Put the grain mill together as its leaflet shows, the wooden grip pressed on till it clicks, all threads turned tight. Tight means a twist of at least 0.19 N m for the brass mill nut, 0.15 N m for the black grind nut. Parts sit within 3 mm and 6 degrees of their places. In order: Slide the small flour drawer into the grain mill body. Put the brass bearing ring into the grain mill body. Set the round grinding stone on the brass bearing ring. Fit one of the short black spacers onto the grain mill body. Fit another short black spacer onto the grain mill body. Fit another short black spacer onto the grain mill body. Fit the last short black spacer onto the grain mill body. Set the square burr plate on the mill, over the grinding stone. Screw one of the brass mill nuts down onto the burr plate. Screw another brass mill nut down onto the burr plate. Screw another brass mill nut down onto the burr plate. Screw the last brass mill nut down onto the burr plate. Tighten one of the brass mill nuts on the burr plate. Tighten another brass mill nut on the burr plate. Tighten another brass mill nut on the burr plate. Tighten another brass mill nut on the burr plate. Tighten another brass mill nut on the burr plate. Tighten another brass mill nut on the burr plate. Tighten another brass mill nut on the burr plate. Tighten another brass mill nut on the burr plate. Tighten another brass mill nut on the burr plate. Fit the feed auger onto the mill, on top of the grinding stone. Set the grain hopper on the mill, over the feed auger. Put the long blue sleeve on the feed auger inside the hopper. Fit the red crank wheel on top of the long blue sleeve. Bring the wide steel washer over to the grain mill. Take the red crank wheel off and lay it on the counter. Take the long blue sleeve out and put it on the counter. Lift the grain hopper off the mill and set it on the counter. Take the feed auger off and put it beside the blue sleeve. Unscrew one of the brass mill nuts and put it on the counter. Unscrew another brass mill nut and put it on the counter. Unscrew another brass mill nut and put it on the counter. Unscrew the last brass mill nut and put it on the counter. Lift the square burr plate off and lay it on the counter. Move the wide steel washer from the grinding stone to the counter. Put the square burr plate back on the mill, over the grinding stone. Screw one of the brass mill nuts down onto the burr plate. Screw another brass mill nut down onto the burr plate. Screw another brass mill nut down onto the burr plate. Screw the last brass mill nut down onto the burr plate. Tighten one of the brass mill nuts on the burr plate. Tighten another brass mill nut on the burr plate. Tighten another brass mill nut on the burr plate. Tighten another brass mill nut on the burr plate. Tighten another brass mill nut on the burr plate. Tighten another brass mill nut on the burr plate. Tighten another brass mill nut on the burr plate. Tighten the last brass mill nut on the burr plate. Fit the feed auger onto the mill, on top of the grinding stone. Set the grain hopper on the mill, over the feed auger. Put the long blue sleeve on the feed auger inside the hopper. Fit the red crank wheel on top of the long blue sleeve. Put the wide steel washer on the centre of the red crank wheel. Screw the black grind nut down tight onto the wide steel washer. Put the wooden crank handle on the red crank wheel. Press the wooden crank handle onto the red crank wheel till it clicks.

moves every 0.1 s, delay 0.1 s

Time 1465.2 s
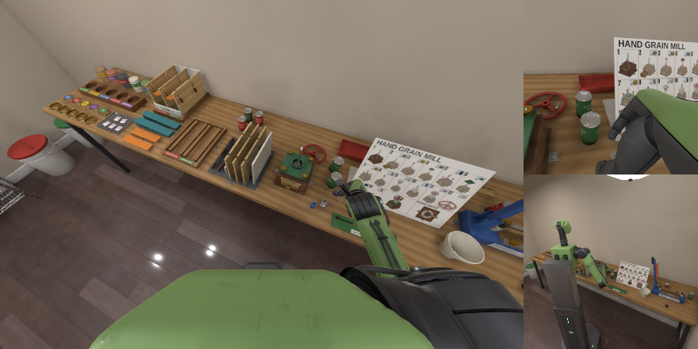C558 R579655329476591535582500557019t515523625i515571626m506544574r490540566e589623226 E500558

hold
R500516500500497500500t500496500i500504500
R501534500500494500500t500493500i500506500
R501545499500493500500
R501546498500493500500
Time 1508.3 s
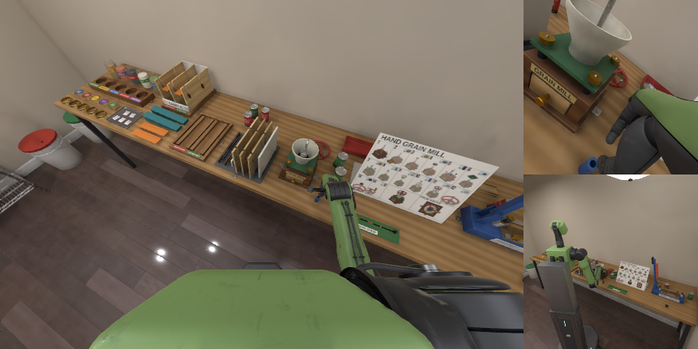C558 R569678338500600500532500595012t516527624i516565624m506544574r490540566e567633241 E500558

R500505499
hold
Ri500501500
hold
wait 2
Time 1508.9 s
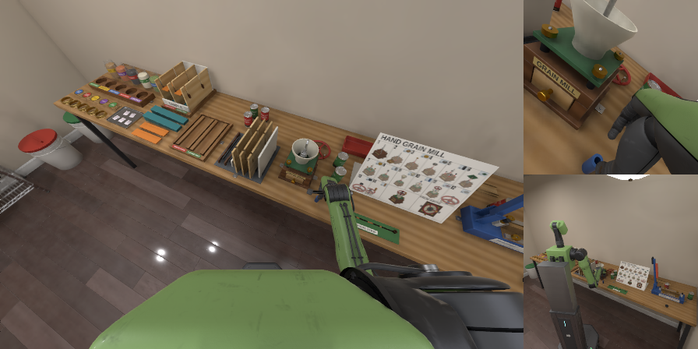C558 R569680338500600500532500595020t515522624i515571625m506544574r490540566e566633241 E500558

R500500500
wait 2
R503515499500499500500
R505529498
R504531498500498500500
R502524500
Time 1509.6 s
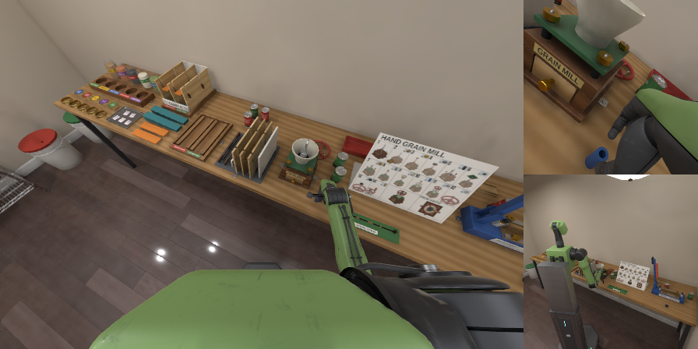C558 R571689338500600500530500595020t515522624i515571625m506544574r490540566e566633241 E500558

R500513500
R500504500
R500500500
hold
Rt500504500i500497500
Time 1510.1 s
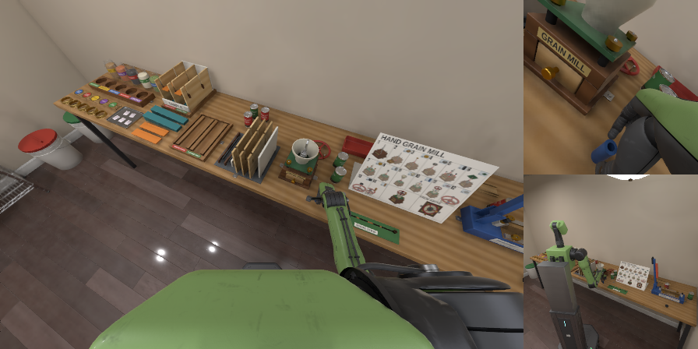C558 R571693338500600500530500596020t515522624i515571625m506544574r490540566e566633241 E500558

Rt500505500i500496500
Rt500505500i500496500
Rt500504500i500496500
Rt500504500i500496500
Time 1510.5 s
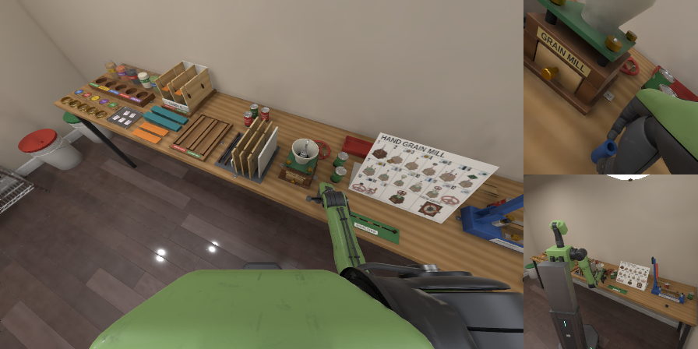C558 R571693338500600500530500596013t515527624i515568625m506544574r490540566e565633241 E500558

Rt500504500i500496500
Rt500504500i500495500
Rt500504500i500495500
Rt500504500i500495500
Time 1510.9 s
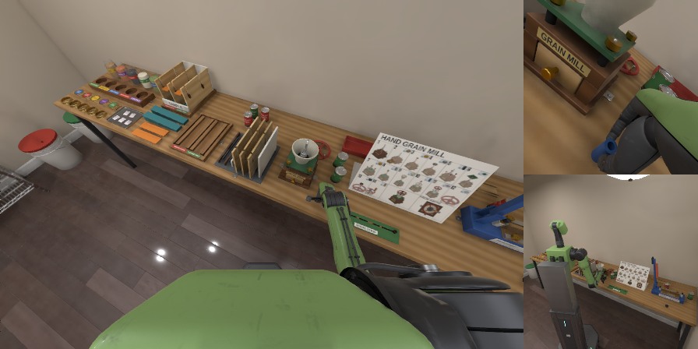C558 R571693338500600500530500596007t515531624i515563626m506544574r490540566e565633241 E500558

Rt500503499i500497499
Rt501507497i501493497m500500497r500500498
Rt501511496i502489496r500500497
Ri502490497m500500497
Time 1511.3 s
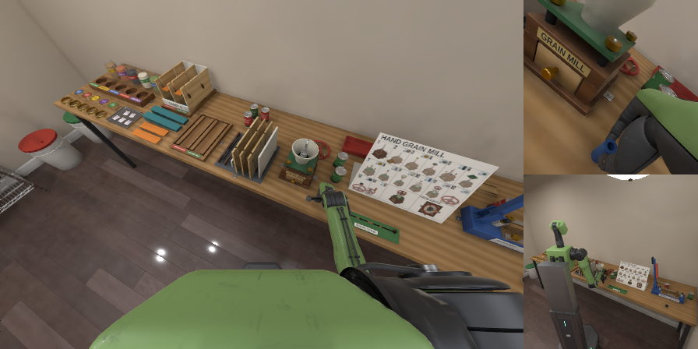C558 R571693338500600500530500596005t515532624i515561625m506544573r490540565e565633241 E500558

Rt501511497m500500497r500500497
Rm500500497r500500497
Rm500500497
Rm500500497r500500497
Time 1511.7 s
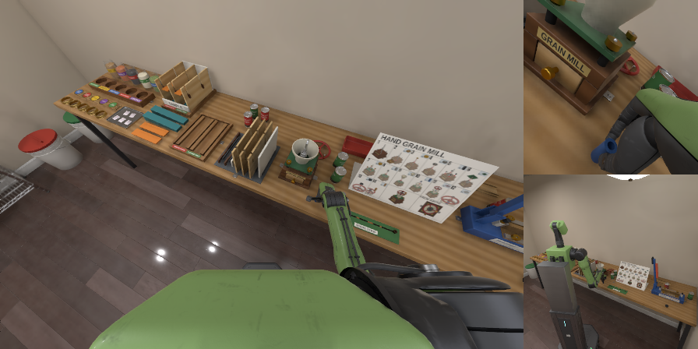C558 R571693338500600500530500596005t515533624i516561625m506544569r490540561e565633241 E500558

R500497500
R500485500500501500500m500500497r500501497
R500470500500502500500
R501457501500504500500m500500497r500501498
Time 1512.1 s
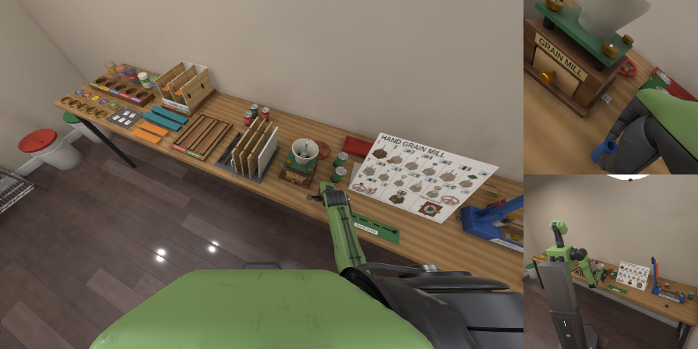C558 R571689338500600500531500595005t515533624i516561625m507544566r490541558e566633241 E500558

R500448501500505500500
R500444501500505500500
R499445504500505500500m500501499r500501499
R496450515499503500500
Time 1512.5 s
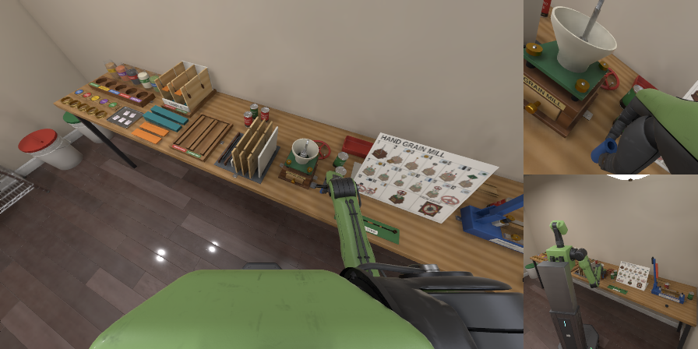C558 R571667338500600501537499593005t515533624i516561625m507544563r490542557e570632242 E500558

R493455527
R490463539499497500500
R487470545499495500500
R484471546500493500500
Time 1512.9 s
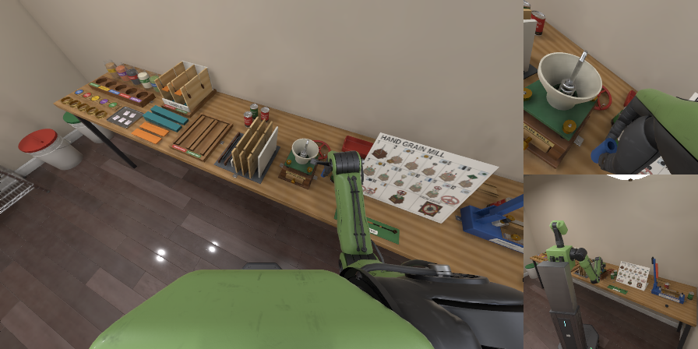C558 R568649350500600499537500593005t515533624i516561625m507545563r490543556e567630257 E500558

R482469544500492500500
R481466541500491500500
R480464538500491500500
R480463535501491500500t502510498r500501500
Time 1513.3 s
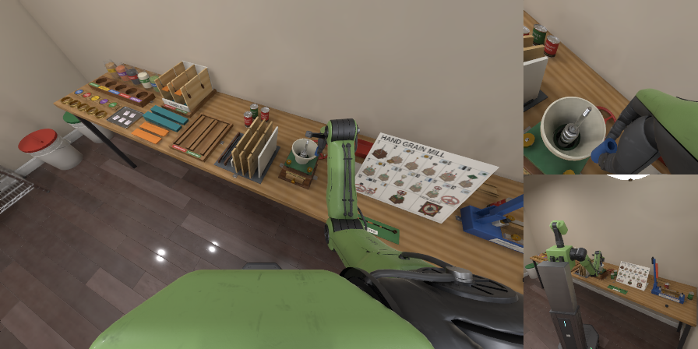C558 R560636368500600499525501597005t515533624i516561625m507545563r490543556e560624279 E500558

R480466530501491500500
R485482521501493500500
R490499513501495500500
R495505505
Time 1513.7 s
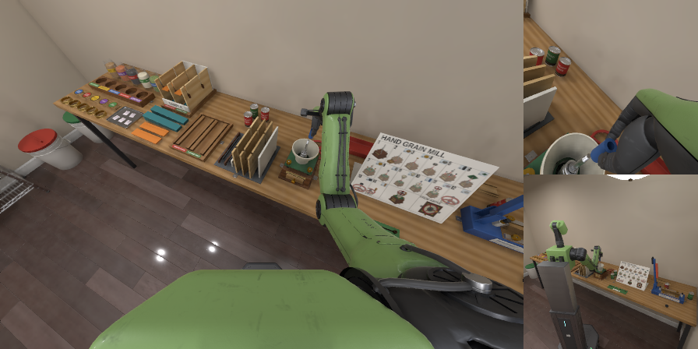C558 R553626379500600499514501599005t516533624i516562625m507545563r490543556e554615293 E500558

hold
R500501500
hold
R500501500
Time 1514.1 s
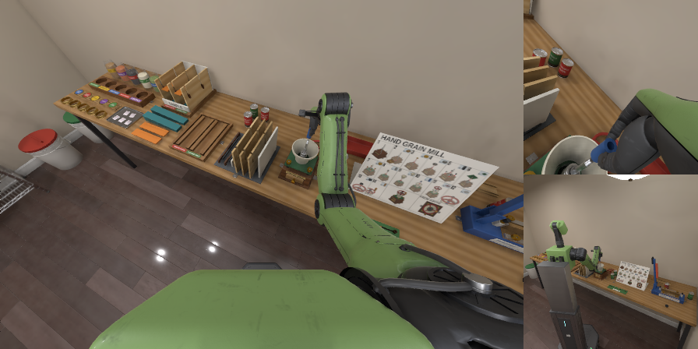C558 R552627380500600500513500599005t516533624i516562625m507545563r490543556e552615293 E500558

R500505499
R501510499
R501512499
R500510500
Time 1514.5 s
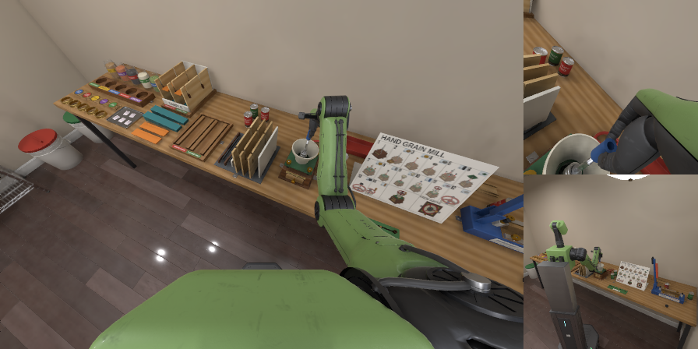C558 R552630380500600500513500599005t516533624i516562625m507545563r490543556e553616292 E500558

R500510500
R500509500
R500506500
hold
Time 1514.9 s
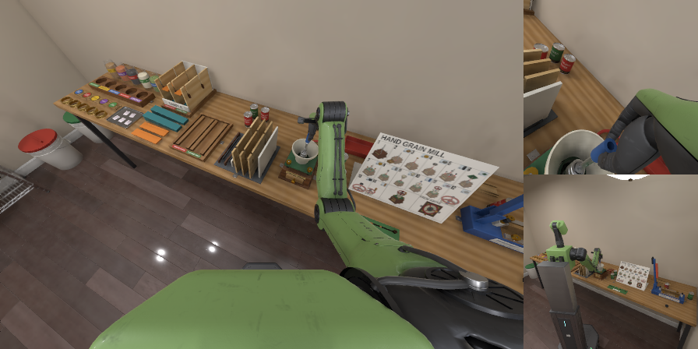C558 R552634380500600500513500599005t516533624i516562625m507545563r490543556e553617290 E500558

hold
hold
R500505500500503502500
R500511500501507504500
R501515499501509506500
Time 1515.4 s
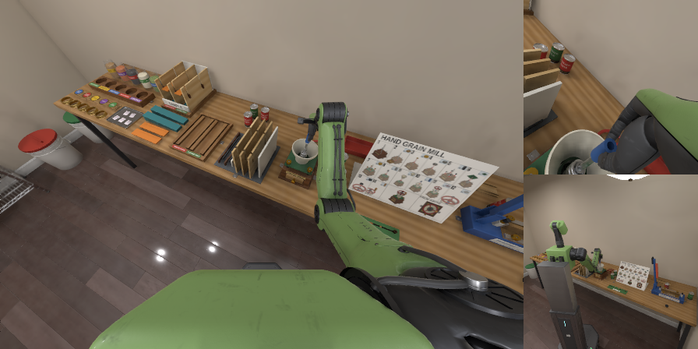C558 R552634380499600500514500599005t516533624i516562625m507545563r490543556e553617290 E500558

R501515499502509506500
R501516499502509507500
R501516499502510507500
R501517500502509507500
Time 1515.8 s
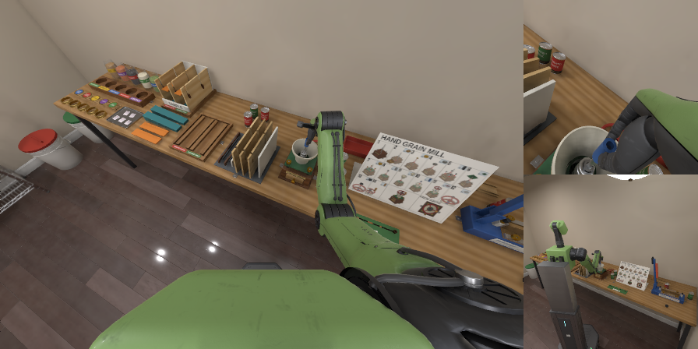C558 R552641380490599503527500596005t515533624i516562625m507545563r490543556e553620287 E500558

R500517500502508506500
R500517499502506505500
R500515500502504503500
R500510500
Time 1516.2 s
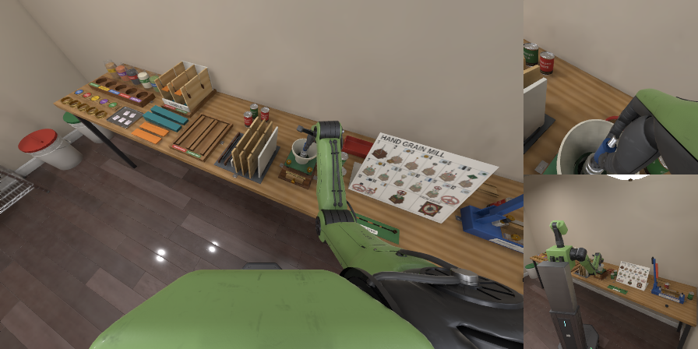C558 R552648380482598507539500592005t515533624i516562625m507545563r490543556e554622283 E500558

Rt503510497i501490497
R499500500500500500500
hold
Rt502508498i501492498
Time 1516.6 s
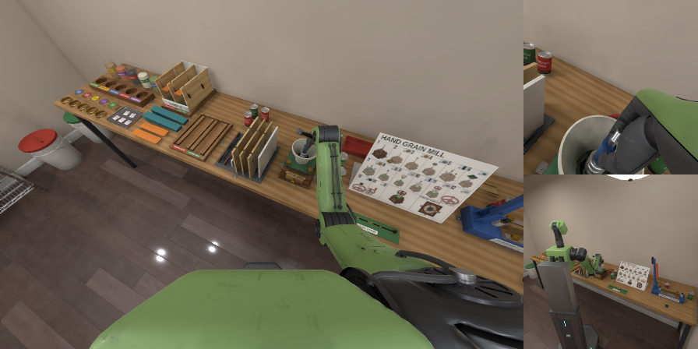C558 R552650380481598508540500592005t516533624i516562625m507545563r490543556e554623282 E500558

Rt500503499i500497499
R499499500t500499500i500501500
R500498500t500498500i500502500
R500495500t500497500i500503500
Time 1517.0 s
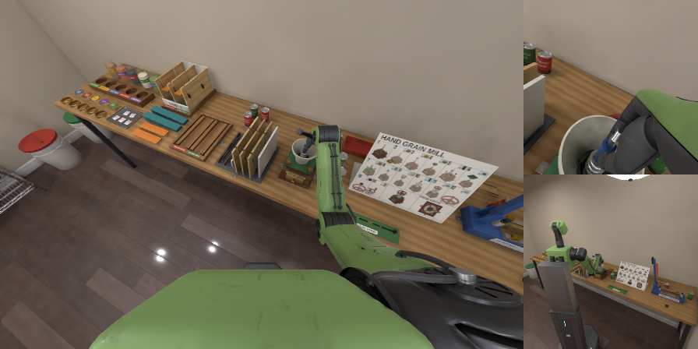C558 R552650380481598508540500592007t515532624i515563625m507545563r490543556e554623282 E500558

R500487500t500496500i500504500
R500478500t500493500i500506500m500499505r500498504
R500468500500501500500t500494500m500499506r500497506
R500461500m500500506r500497507
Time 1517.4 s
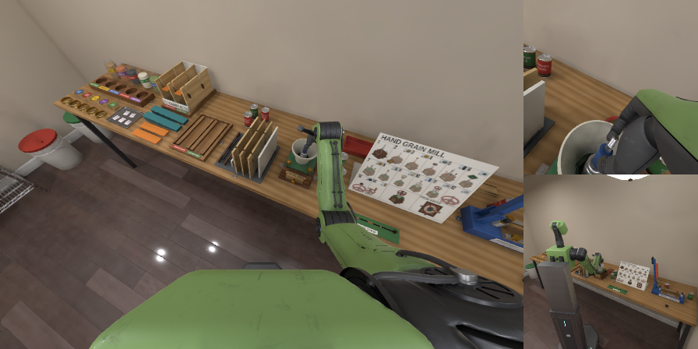C558 R552645380481598509540500592013t515527624i515567625m507545564r490543557e554622283 E500558

R500460501500501500500m500500506r500499506
R500466500m500500505
R500480500m500499504
R500493500r500500501
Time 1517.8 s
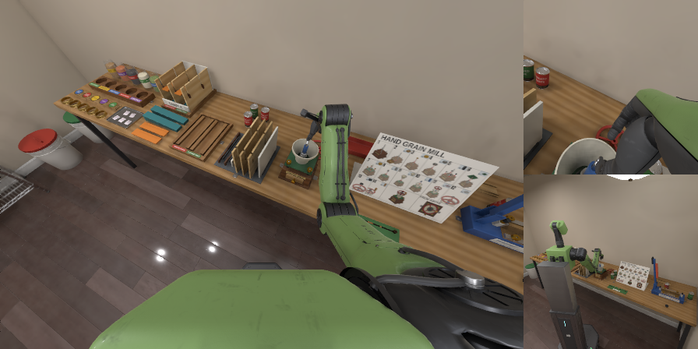C558 R552628380481598509541499591018t515524624i515570625m507544573r490540565e554618289 E500558

hold
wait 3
Rt500496501i500505501m499500504
Rt499485502i502516502m499505522
Rt500474500i505526500m498527543
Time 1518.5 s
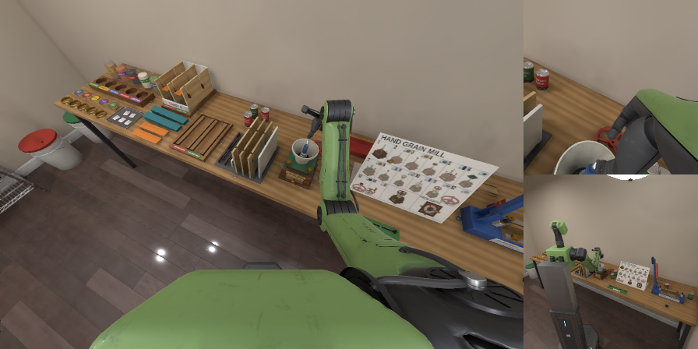C558 R552628380481598509541500591019t515523625i515572626m506543575r490540566e554618289 E500558

Rt500470498i505528498m499551545
Rt501478497i506519497m500552527
Rm503538508
Ri503503499m502518500
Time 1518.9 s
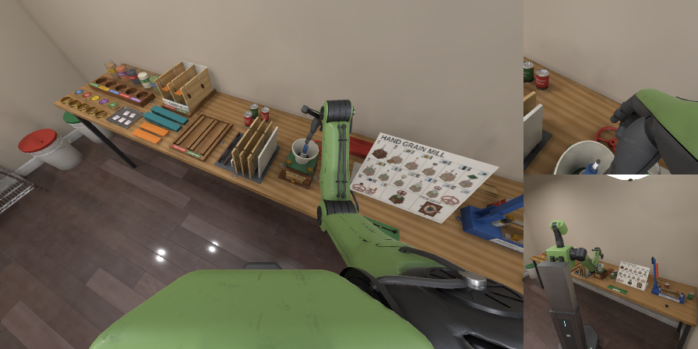C558 R552628380481598509541500591089t515491624i521603625m505588626r490540566e554618289 E500558

hold
R500501498
R502508487500501500500
R505517474500502500500
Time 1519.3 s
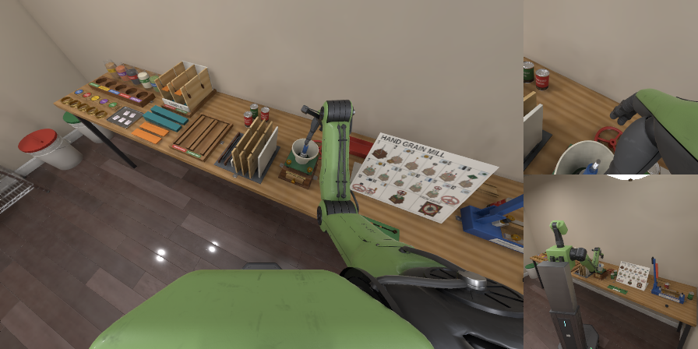C558 R552628380481598509541500591096t515488623i524606624m507606626r490540566e554618289 E500558

R506522463500502499500
R506523457499502499500
R504521454499502499500
R503519453499502499500
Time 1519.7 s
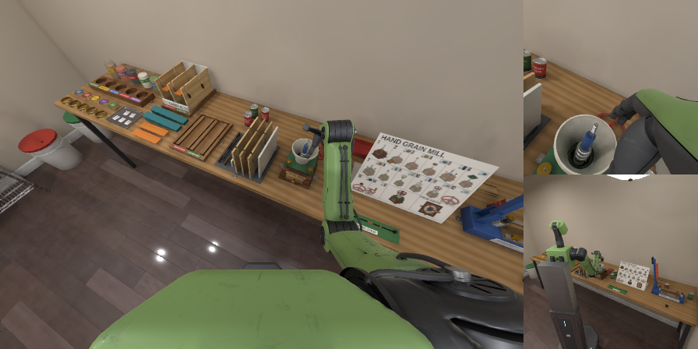C558 R555637364483598509544500590096t515488623i524606624m507606626r490540566e558628271 E500558

R502516452
R501514451499501500500
R500510450499501500500
R499507450
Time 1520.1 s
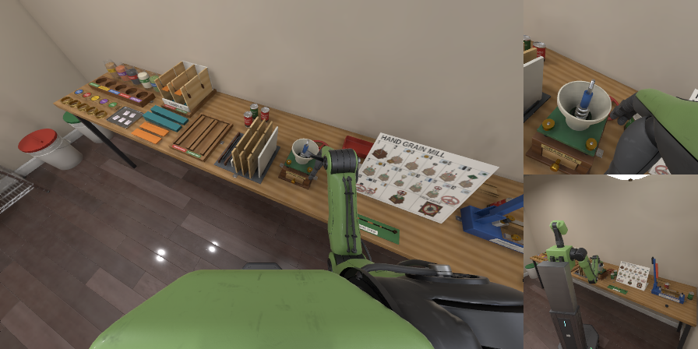C558 R556643346484598509546499589096t515488623i524606624m507606626r490540566e561632255 E500558

R497504450
R496501451
R496499455499499500500
R496498462
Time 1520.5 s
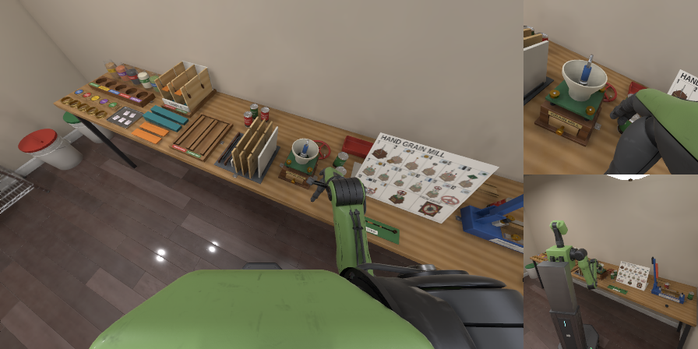C558 R556645325484598509547499588096t515488623i524606624m507606626r490540566e565633235 E500558

R497498478
R498499492
hold
hold
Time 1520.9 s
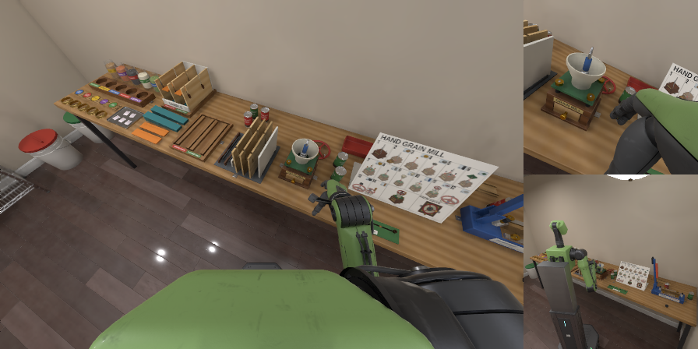C558 R555644314484598508546500589096t515488623i524606624m507606626r490540566e567632225 E500558

hold
hold
B500500498
B500500494
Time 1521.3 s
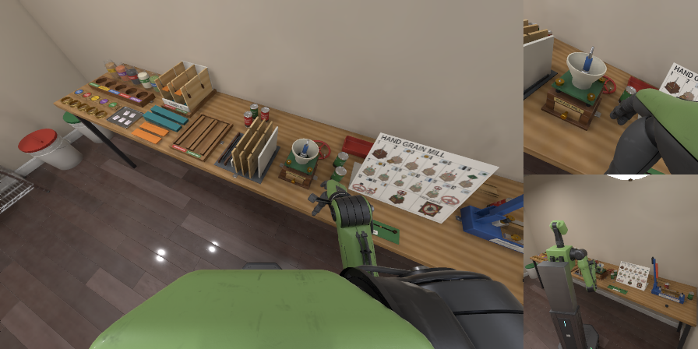C558 R555644314484598508546500589096t515488623i524606624m507606626r490540566e567632225 E500558

B500500486
B500500478
B500500470
B500500464
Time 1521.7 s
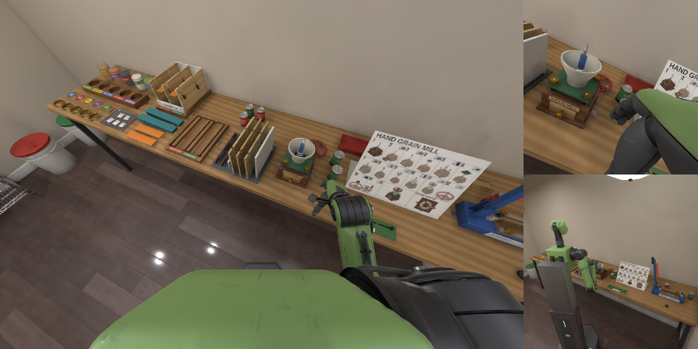C558 R555644314484598508546500589096t515488623i524606624m507606626r490540566e567632225 E500558

B500500457
R500500500 B500500451
B500500445
B500500439
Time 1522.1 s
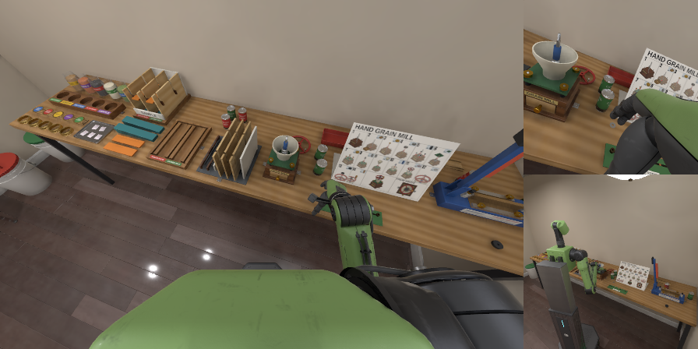C558 R555644314484598508546500589096t515488623i524606624m507606626r490540566e567632225 E500558

R501500499 B500500434
B500500429
B500500425
B500500422
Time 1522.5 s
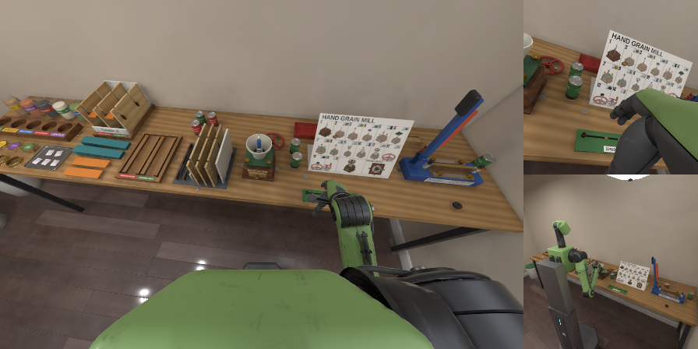C558 R555644314484598508546500589096t515488623i524606624m507606626r490540566e567632223 E500558

B500500419
B500500416
B500500414
B500500414
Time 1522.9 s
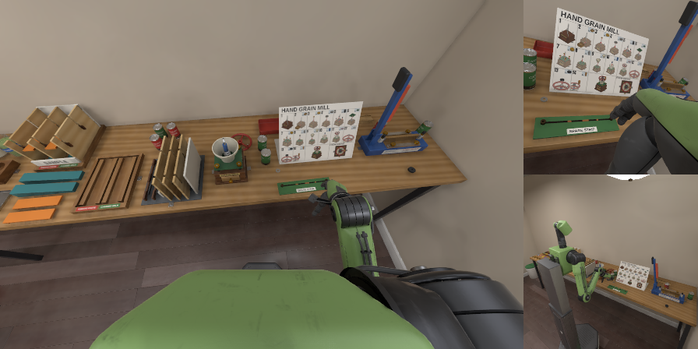C558 R555644314484598508546500589096t515488623i524606624m507606626r490540566e567632224 E500558

B500500413
B500500413
B500500414
B500500415
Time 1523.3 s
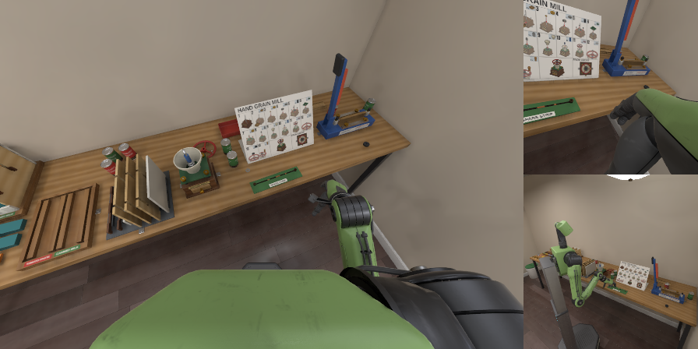C558 R555644314484598508546500589096t515488623i524606624m507606626r490540566e567632224 E500558

B500500417
B500500420
B500500424
B500500428
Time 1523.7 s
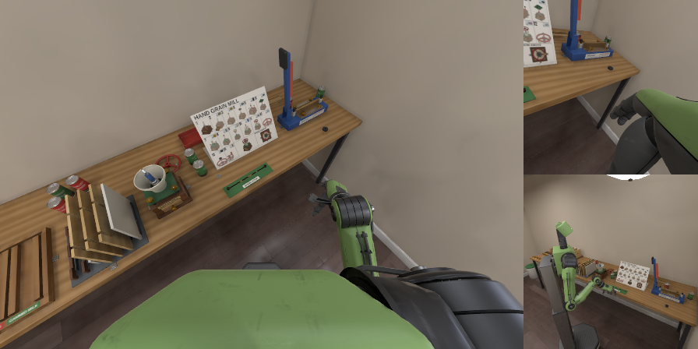C558 R555644314484598508546500589096t515488623i524606624m507606626r490540566e567632223 E500558

B500500432
B500500437
B500500443
B500500449
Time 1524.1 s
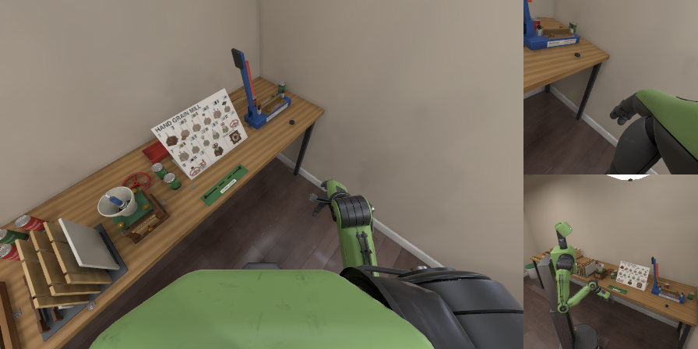C558 R555644314484598508546500589096t515488623i524606624m507606626r490540566e567632225 E500558

B500500455
B500500462
R499500501 B500500469
B500500476
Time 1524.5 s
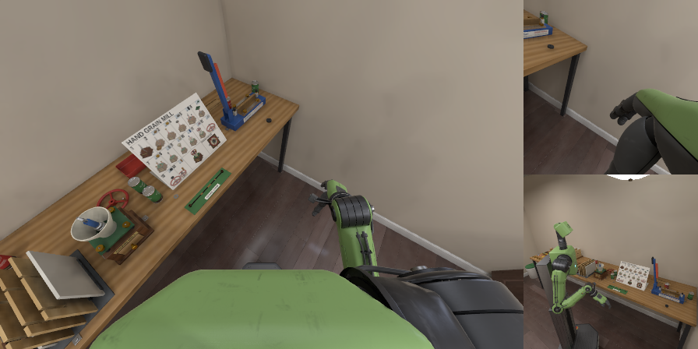C558 R555644314484598508546500589096t515488623i524606624m507606626r490540566e567632224 E500558

B500500483
B500500491
B502500497
B507500500
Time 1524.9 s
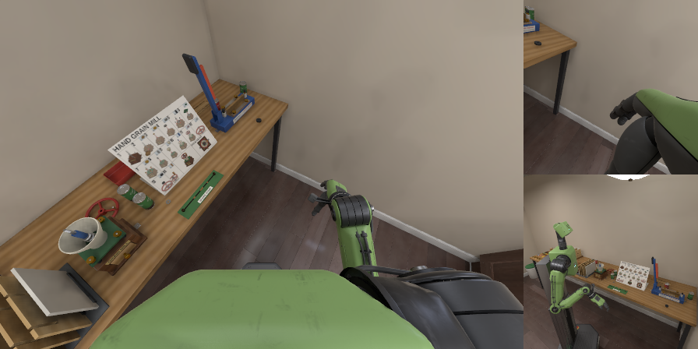C558 R555644314484598508546500589096t515488623i524606624m507606626r490540566e567632225 E500558

B516500501
B526500501
B535500500
B543500500
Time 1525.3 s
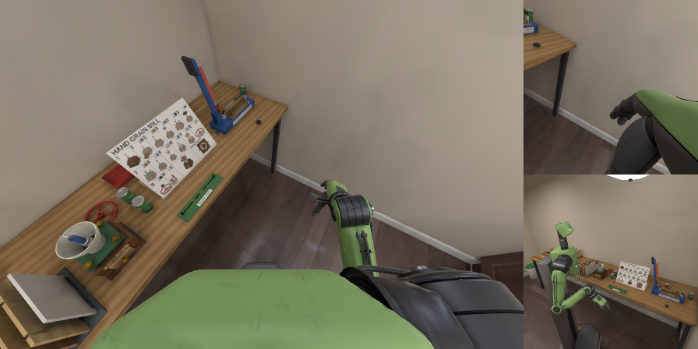C558 R555644315484598508546500589096t515488623i524606624m507606626r490540566e567632226 E500558

B550500500
B556500501
B561500500
B566500500
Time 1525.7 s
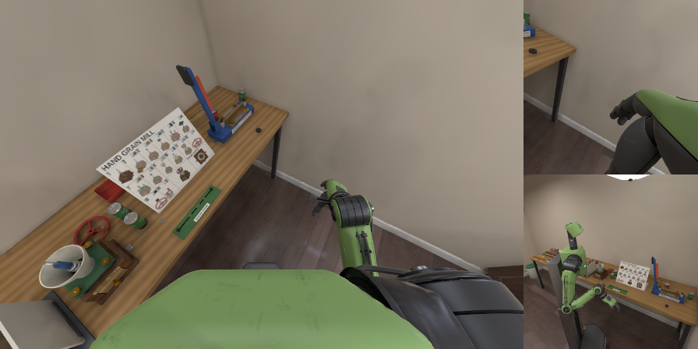C558 R555644314484598508546500589096t515488623i524606624m507606626r490540566e567632229 E500558

B570500500
B572500501
B572500501
B571500500
